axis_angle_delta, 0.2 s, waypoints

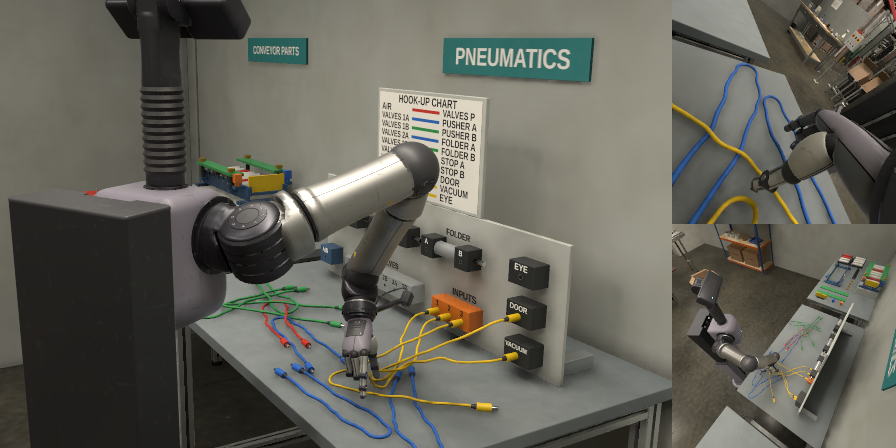R 319 -222 890, 4 -20 -98, -98 -22 0, 52, tips 13 -5 105, 12 83 105, 5 36 62, -8 34 55. Base. Camera -835 -832 1488, 84 50 -23, 51 -86 1

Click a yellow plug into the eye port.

position: 0.0 0.0 0.3; gripper: 5.2; thumb: 0.0 0.0 0.0; index: 0.0 0.0 0.0; middle: 0.0 0.0 -0.1; ring: 0.0 0.0 0.0
